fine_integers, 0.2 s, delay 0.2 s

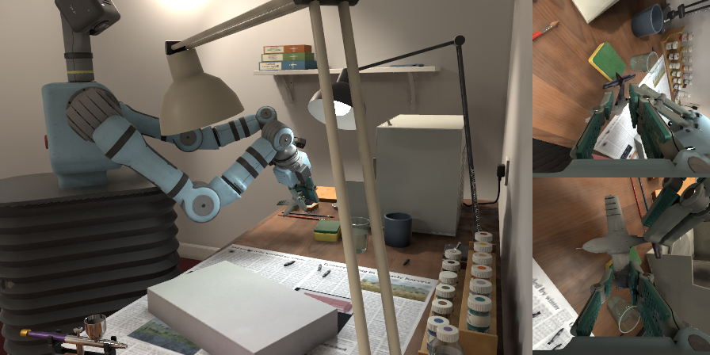R 552 -157 121, 47 32 -82, 80 25 55, 24. L 570 -70 147, 16 -65 -75, 7 -75 66, 25. Camera 23 -1297 462, 34 92 -22, 94 -35 -3
55179,-15741,12078,16031,23117,8188,2442,56965,-7006,14661,24134,1533,1604,2512

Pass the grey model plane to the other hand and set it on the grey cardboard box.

52513,-19529,11931,15218,24200,7820,2273,60343,-1950,20284,24008,2231,3102,2514
